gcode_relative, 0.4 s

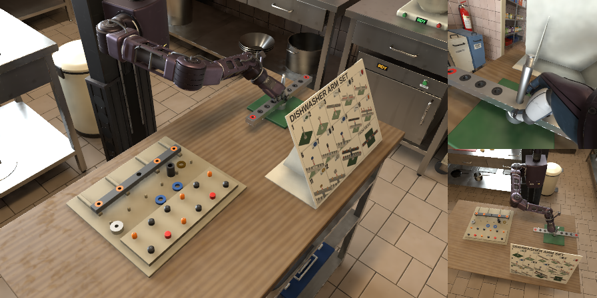R 553 152 59, 11 48 -87, 98 -17 2, 18, tips 13 20 104, 12 63 106, 5 38 53, -8 36 47, -18 35 43. Base. Camera 981 -1005 913, -37 64 -68, 86 51 1

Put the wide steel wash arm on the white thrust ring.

G91 G1 X0.9 Y0.4 Z0.3 A0.0 B0.0 C0.0 S33.9
M100 (thumb) -0.1 -20.1 2.1
M100 (index) -1.2 18.8 1.8
M100 (middle) 0.0 -0.5 3.3
M100 (ring) 0.1 -1.7 2.3
